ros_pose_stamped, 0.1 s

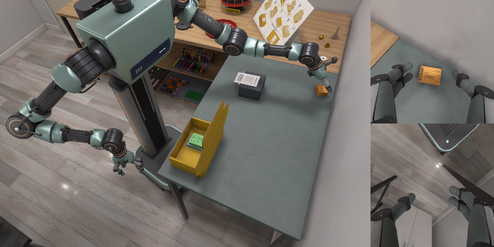R 198 -340 793, 8 -7 -99, 62 78 0, 67, tips 0 -43 146, 12 41 147, -12 42 147. L 705 536 894, 45 38 -81, 65 -76 0, 77, tips 0 48 145, 12 -46 147, -12 -47 147. Base. Camera 766 -466 1764, -44 40 -81, 77 62 -11
right_pose: {position: {x: 0.1978, y: -0.3400, z: 0.7926}, orientation: {x: 0.328, y: 0.943, z: -0.018, w: 0.050}}
right_gripper: {position: 0.0671}
right_thumb: {thumb_x: 0.0000, thumb_y: -0.0427, thumb_z: 0.1456}
right_index: {index_x: 0.0115, index_y: 0.0414, index_z: 0.1467}
right_middle: {middle_x: -0.0115, middle_y: 0.0415, middle_z: 0.1466}
left_pose: {position: {x: 0.7050, y: 0.5362, z: 0.8936}, orientation: {x: -0.893, y: -0.328, z: -0.289, w: 0.108}}
left_gripper: {position: 0.0774}
left_thumb: {thumb_x: 0.0000, thumb_y: 0.0477, thumb_z: 0.1453}
left_index: {index_x: 0.0115, index_y: -0.0464, index_z: 0.1469}
left_middle: {middle_x: -0.0115, middle_y: -0.0471, middle_z: 0.1469}
base: {forward: 0.0000, left: 0.0000, turn_left: 0.000}

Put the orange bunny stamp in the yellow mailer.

right_pose: {position: {x: 0.1976, y: -0.3397, z: 0.7926}, orientation: {x: 0.328, y: 0.943, z: -0.018, w: 0.050}}
right_gripper: {position: 0.0673}
right_thumb: {thumb_x: 0.0000, thumb_y: -0.0429, thumb_z: 0.1456}
right_index: {index_x: 0.0115, index_y: 0.0413, index_z: 0.1467}
right_middle: {middle_x: -0.0115, middle_y: 0.0412, middle_z: 0.1466}
left_pose: {position: {x: 0.7052, y: 0.5365, z: 0.8824}, orientation: {x: -0.893, y: -0.328, z: -0.290, w: 0.108}}
left_gripper: {position: 0.0780}
left_thumb: {thumb_x: 0.0000, thumb_y: 0.0486, thumb_z: 0.1453}
left_index: {index_x: 0.0115, index_y: -0.0475, index_z: 0.1468}
left_middle: {middle_x: -0.0115, middle_y: -0.0474, middle_z: 0.1469}
